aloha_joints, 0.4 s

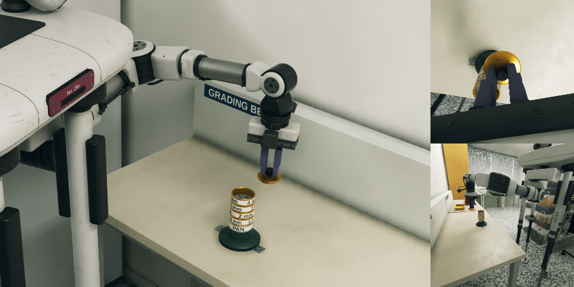R joints 1 99 83 101 80 95 74, 552 -396 169, 0 0 -100, 7 -100 0, 17. Torso joints 614. Base. Camera -873 -732 978, 84 28 -46, 34 -94 5
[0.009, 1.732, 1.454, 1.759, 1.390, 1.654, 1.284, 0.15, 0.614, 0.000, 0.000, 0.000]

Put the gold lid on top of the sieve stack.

[-0.063, 1.738, 1.416, 1.991, 1.347, 1.646, 1.177, 0.08, 0.614, 0.000, 0.000, 0.000]
